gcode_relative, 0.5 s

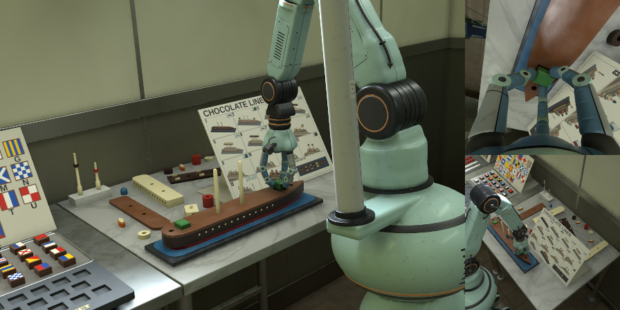R 322 7 906, 1 3 -100, 100 -4 1, 27, tips 0 -21 147, 20 10 149, -18 11 148. Base. Camera -701 987 1430, 74 -60 -30, -64 -77 -6

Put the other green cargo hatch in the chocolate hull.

G91 G1 X0.1 Y0.0 Z-7.3 A0.5 B-0.2 C0.0 S12.0
